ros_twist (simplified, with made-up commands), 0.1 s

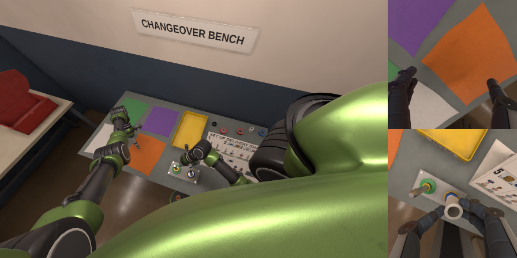R 271 -68 185, 1 -3 -100, -10 -99 3, 22, tips 0 -20 144, 12 20 146, -12 19 146. L 599 221 124, 0 0 -100, -100 0 0, 126, tips 0 75 145, 12 -74 147, -12 -74 147. Base. Head -22 62. Camera 93 -24 981, 43 -18 -88, -37 -93 0

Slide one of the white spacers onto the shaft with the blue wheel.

right_twist: {linear: {x: -0.070, y: 0.022, z: -0.031}, angular: {x: 0.00, y: 0.00, z: 0.00}}
right_gripper: {position: 0.007}
right_thumb: {thumb_x: 0.000, thumb_y: 0.000, thumb_z: 0.000}
right_index: {index_x: 0.000, index_y: 0.000, index_z: 0.000}
right_middle: {middle_x: 0.000, middle_y: 0.000, middle_z: 0.000}
left_twist: {linear: {x: 0.000, y: 0.000, z: 0.000}, angular: {x: 0.00, y: 0.00, z: 0.00}}
left_gripper: {position: 0.126}
left_thumb: {thumb_x: 0.000, thumb_y: 0.000, thumb_z: 0.000}
left_index: {index_x: 0.000, index_y: 0.000, index_z: 0.000}
left_middle: {middle_x: 0.000, middle_y: 0.000, middle_z: 0.000}
cmd_vel: {linear: {x: 0.000, y: 0.000}, angular: {z: 0.00}}
head: {pan: 0.00, tilt: 0.00}
